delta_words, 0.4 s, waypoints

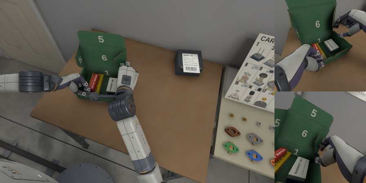R -54 608 428, -10 79 61, 20 -58 79, 31, tips 15 24 125, 24 72 126, 6 69 125, -10 40 66, -21 39 59. L -211 652 361, 49 84 -23, -29 -9 -95, 0, tips 16 -37 124, 23 -50 125, 5 -49 123, -10 -43 55, -23 -41 51. Camera 1513, 1 87 49, 100 -1 0

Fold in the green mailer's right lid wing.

R right 14 up 2 near 24 tipnear 11 ccw 7 tipleft 14 open 1t500500500i500501500m500500500r500500500l500500499 L right 2 down 9 near 3 tipnear 1t502468485i497514493m499512493r500500500l501500500
